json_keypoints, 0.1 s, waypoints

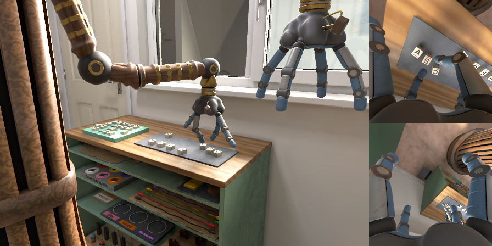R 416 -418 319, 0 0 -100, 0 100 0, 195, tips 0 -110 179, 109 0 179, 0 109 179, -109 0 179. L 572 13 80, 0 1 -100, -100 10 1, 36, tips 0 28 179, 139 0 164, 0 -28 179, -146 0 157. Base. Camera -180 -648 419, 66 70 -26, 73 -69 -1
{"right": {"points": [416.0, -417.7, 439.4, 415.6, -525.4, 319.3, 415.8, -310.0, 319.4], "thumb": [0.0, -109.6, 178.9], "index": [109.4, 0.0, 179.0], "middle": [0.0, 109.4, 179.0], "ring": [-109.4, 0.0, 179.0]}, "left": {"points": [572.6, 11.9, 199.9, 544.0, 16.1, 80.0, 600.1, 10.6, 79.7], "thumb": [0.0, 28.1, 179.1], "index": [138.7, 0.0, 163.8], "middle": [-0.2, -28.0, 179.0], "ring": [-146.4, 0.0, 157.1]}, "base": [0.0, 0.0, 0.000]}

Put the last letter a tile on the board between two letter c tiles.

{"right": {"points": [415.9, -417.5, 439.4, 415.6, -525.1, 319.3, 415.8, -309.7, 319.5]}, "left": {"points": [582.2, -29.0, 185.9, 554.4, -29.1, 65.7, 611.2, -29.4, 66.0], "thumb": [0.0, 28.8, 179.2], "index": [143.5, 0.0, 160.1], "middle": [-0.2, -28.1, 178.9], "ring": [-146.8, 0.0, 157.4]}, "base": [0.3, -0.1, 0.000]}
